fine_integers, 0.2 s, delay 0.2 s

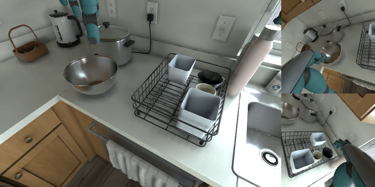R 274 -369 404, 4 8 -100, 100 -8 3, 96, tips 15 -36 106, 21 130 107, 4 130 108, -13 131 105, -31 126 83. L 383 -8 440, 0 0 -100, -100 0 0, 96, tips 15 12 123, 21 -106 124, 4 -106 125, -13 -107 122, -28 -104 102. Camera 132 -23 512, 69 -18 -70, -25 -97 0
27373,-36875,40385,-22814,-21102,-1279,9600,1528,-3612,10622,2107,12952,10696,379,13018,10844,-1270,13113,10461,-3100,12555,8268,38253,-810,43950,22230,-22188,-22,9600,1502,1196,12309,2112,-10563,12425,395,-10616,12531,-1257,-10692,12153,-2816,-10435,10223

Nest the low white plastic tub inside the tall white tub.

31812,-42010,37490,-23742,-18482,-3380,9600,1518,-3633,10601,2100,12988,10710,384,13036,10835,-1265,13130,10450,-3091,12560,8274,38277,-831,43943,22230,-22189,-8,9600,1502,1196,12309,2112,-10563,12425,395,-10616,12531,-1257,-10692,12153,-2816,-10435,10223
